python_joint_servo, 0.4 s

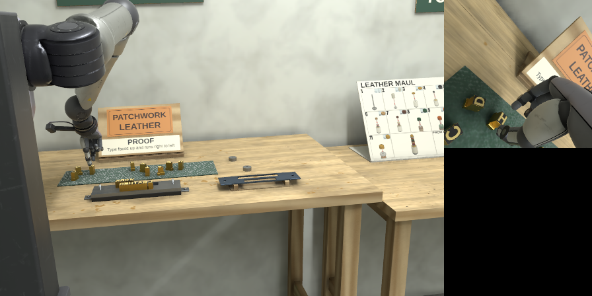R joints 108 16 30 94 50 37 -63, 559 -85 44, 0 0 -100, 99 -14 0, 16, tips 13 19 104, 13 59 105, 5 36 62, -8 34 55. Torso joints 836. Base. Camera -750 -312 435, 95 -12 -28, -14 -99 -3
arm.servo_j([1.891, 0.282, 0.523, 1.649, 0.881, 0.651, -1.108])
arm.gripper.move(0.016)
arm.move_thumb(0.013, 0.019, 0.104)
arm.move_index(0.013, 0.059, 0.105)
arm.move_middle(0.005, 0.036, 0.062)
arm.move_ring(-0.008, 0.034, 0.055)
torso.move(0.836)
base.move(0.000, 0.000, 0.000)

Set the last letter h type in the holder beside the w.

arm.servo_j([1.836, 0.267, 0.522, 1.610, 0.838, 0.656, -1.076])
arm.move_thumb(0.012, 0.019, 0.104)
arm.move_middle(0.005, 0.036, 0.063)
arm.move_ring(-0.008, 0.034, 0.056)
